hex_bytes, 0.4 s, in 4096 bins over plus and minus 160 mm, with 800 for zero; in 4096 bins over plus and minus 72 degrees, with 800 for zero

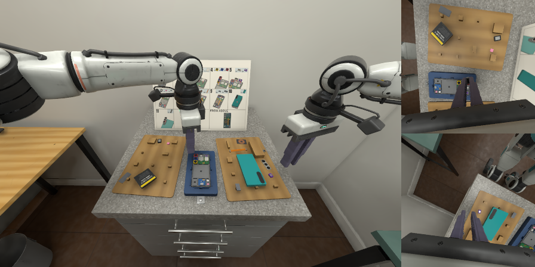R 273 351 284, 0 100 0, -95 0 -31, 17. L -35 357 348, -1 100 -1, -18 1 98, 9. Base. Head 0 40. Camera 418, 0 64 77, 100 0 0

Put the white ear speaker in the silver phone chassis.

800800800800800800DD164A7B08BF7FC808922EF2800800800800800
